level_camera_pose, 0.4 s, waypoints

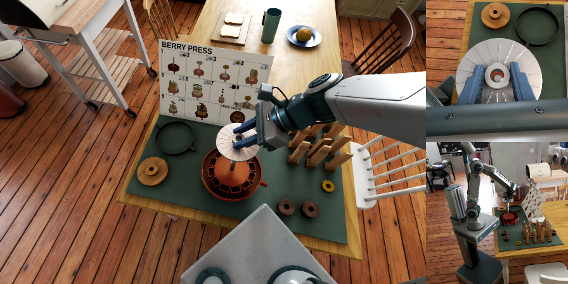R 66 460 268, -67 74 4, 7 0 100, 32. Base. Head 52 61. Camera 763, 0 87 49, 100 0 0
R516615317433574504507500600032 B500500500 E500500

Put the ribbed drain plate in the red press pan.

R516648317433574505507500600000
